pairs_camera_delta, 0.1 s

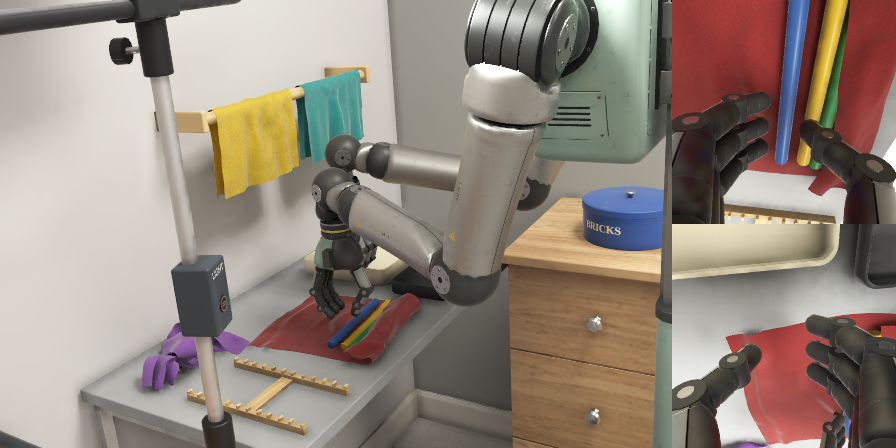R 27 79 1558, 5 94 32, 83 14 -54, 36, tips 0 -28 145, 23 26 147, 0 26 147, -23 26 147. L 17 158 1403, 10 95 30, 89 6 -45, 24, tips 0 22 145, 23 -20 147, 0 -20 146, -23 -20 147. Base. Camera 1393, -9 -95 -31

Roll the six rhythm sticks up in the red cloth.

R: position x=-16 y=+0 z=+10 rotation rx=+0.1 ry=+0.0 rz=+0.2 grip=-1 thumb thumb_x=+0 thumb_y=+0 thumb_z=+0 index index_x=+0 index_y=+0 index_z=+0 middle middle_x=+0 middle_y=+0 middle_z=+0 ring ring_x=+0 ring_y=+0 ring_z=+0 | L: position x=+0 y=+7 z=+6 rotation rx=+0.2 ry=+0.0 rz=+0.1 grip=+1 thumb thumb_x=+0 thumb_y=+0 thumb_z=+0 index index_x=+0 index_y=+1 index_z=+0 middle middle_x=+0 middle_y=+1 middle_z=+0 ring ring_x=+0 ring_y=+0 ring_z=+0 | base forward=+0 left=+0 turn_left=+0.0
